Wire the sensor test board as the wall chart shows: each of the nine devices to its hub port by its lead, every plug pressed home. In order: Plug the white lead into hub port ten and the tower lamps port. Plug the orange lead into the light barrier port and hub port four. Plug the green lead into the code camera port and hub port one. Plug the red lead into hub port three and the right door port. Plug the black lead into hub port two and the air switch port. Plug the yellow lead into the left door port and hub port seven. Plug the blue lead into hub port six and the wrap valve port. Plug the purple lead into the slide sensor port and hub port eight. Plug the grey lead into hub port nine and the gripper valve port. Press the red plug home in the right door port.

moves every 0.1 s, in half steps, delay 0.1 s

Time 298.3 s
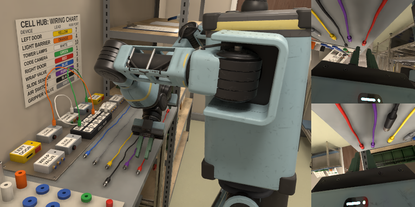C521 R525627568518564575403499524020e546540573 L499628448482564425597500476020e477544438

L500500500500500500500
R499502502 L501502498
R503510513498496499500 L499514484500502500500
R509522527498494499500e523514516 L497526467
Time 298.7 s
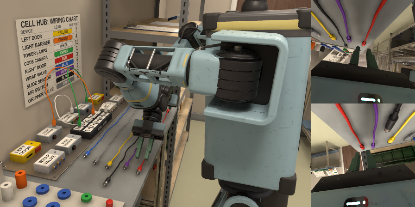C521 R525628568517564575403499523020e546540573 L499628448482564425597500476020e477544438

R510528530e532528521 L496530464500502500500
R507526526500498500500e530534520 L496528473
R504522518e522528514 L496524482
R501516507e514522507 L497516492
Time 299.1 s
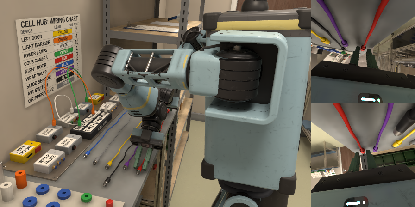C521 R527633574516564575402500521020e552545577 L498634441481564425597500474020e476547435

R499508502 L497510496500500500500
R500506500 L497512496
R498504499
hold
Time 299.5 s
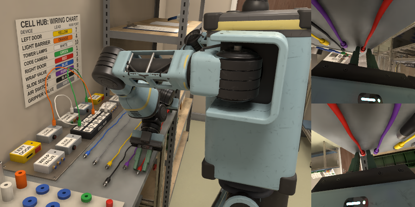C521 R527635575516564575402500520020e554548578 L498635441481563425597499474021e476548434

R498504499498500499480 L497512496503500499479
hold
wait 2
R503504499
hold
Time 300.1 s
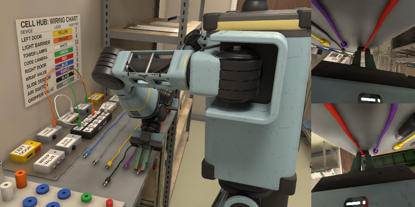C521 R527635575515564575402500520012e553548578 L498635441481563425597499475012e476548434

hold
R502472501497502501500 L501476498
R500436500495504506500 L502436501506496501500
R498402499490516520500 L504400506518490505500
R503396495486528529500 L509394505529486508500e478398446
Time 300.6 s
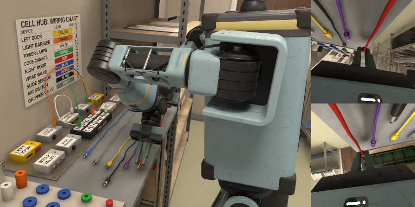C521 R526623575515569571404494526012e560540582 L498622441482568429597502478012e472538430

R503406490481532533500 L511404505536482509500e480404438
R501420489479532537500 L510418507538482508500e484420434
R500438491479534537500 L507438508537482507500e489440434
R492444494479534537500 L503444513538482508500
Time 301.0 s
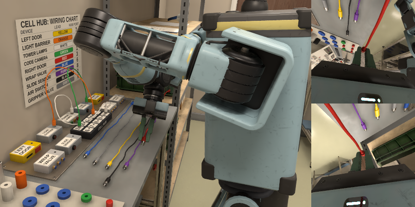C521 R527606573510580559415476547012e572533587 L500606442485583446599512490012e469523420

R484456496479534537500 L496456521538482508500
R472466502479534537500 L486464529538482508500
R456470507478532538500 L474468538538482508500
R445476511479532537500 L466474545538484508500
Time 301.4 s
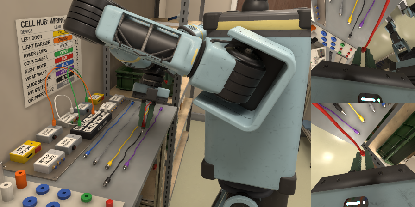C521 R522596573500589545439464571012e583530589 L498596447485594471598518509012e468514406

R436482515479534537500e508496502 L458480553538484508500
R429486516479532537500e500496500 L452484559538482508500
R417490518480532539500e492502498 L446490567540482509500
R409494521480532539500 L441494573540484509500
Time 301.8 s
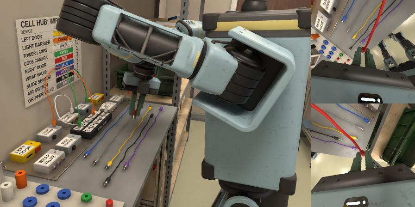C521 R508592576483593533470463588012e586530590 L489592460482598497594519527012e467513396

R402502526478532538500 L433500578540484509500
R396506528478532538500 L432506582540482509500e493526501
R386506530480534539500 L425506590540482509500e492528512
R381504532481534537500 L421506594540484509500e493536519
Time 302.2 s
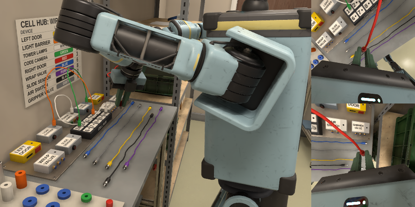C521 R486592582464590525502474596012e580532589 L475592477474594523589513544012e466517394

R374506533479532537500 L417506597539484511500e493542528
R372502532482530536500 L418504600538484510500e495542536
R374508533484526532500 L420506601532486507500e497546546
R377506534486522527500 L422506597528488507500e502544553
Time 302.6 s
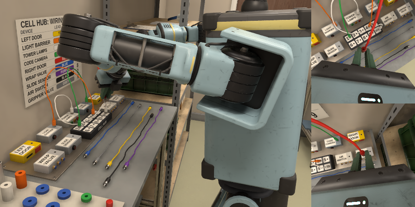C521 R459593590447581524530492595012e566537585 L458593499465583544582504557012e465525400

R401518533494514517500 L433518576515494505500e505538552
R425530529 L443530556505498503500e507532548
R436538528 L450538546502500501500e508532547
R453566521 L464566536e510546543
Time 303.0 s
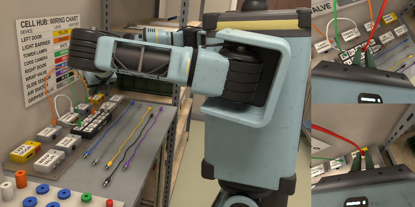C521 R438598599441577525539500592012e545544572 L443598516461577551579500561012e466534414

R473602509 L480602521e511564535
R489606504 L494606508e511566523
R496580500500498500500 L499580502e509550513
R501544498 L503544499
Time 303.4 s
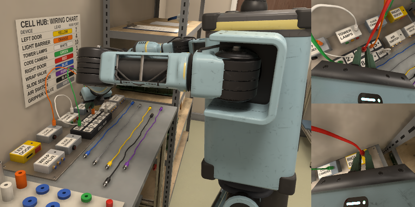C521 R434615601441576525539500592012e538554563 L439615519461577551579500561012e468544419

L505520498
hold
R501502498
L500504500
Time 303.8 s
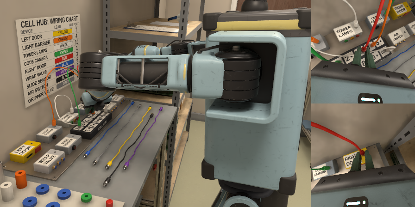C521 R434619601440576525538500592012e536557560 L440619519461577551579500561012e469548420

hold
hold
R498500499
hold
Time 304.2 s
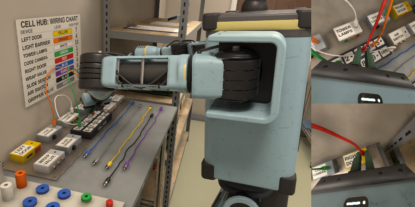C521 R434619600441577525538500593012e536557560 L440619519461577551579500561012e469548420

hold
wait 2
R500504500 L500504500
R500508500 L499508502
R500510500 L501512503
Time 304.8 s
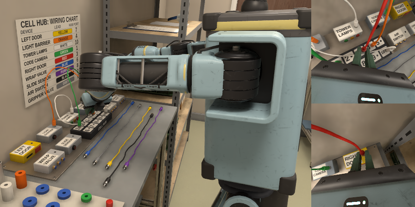C521 R434620600441577525538500593012e536557560 L440620519461577551579500561012e469548420

R500510500 L500512500
R500512500 L501512498
R500514500 L501512498
R500516500 L500514500
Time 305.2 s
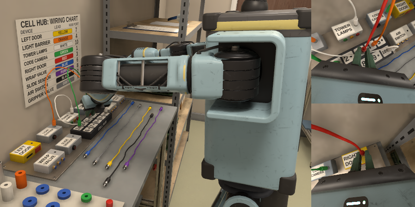C521 R434622600441577525538500592012e535559558 L440622519461577551579500561012e469550420

R500520500 L500518500
R498524499 L500526500
R498528499 L500532500
R498528499
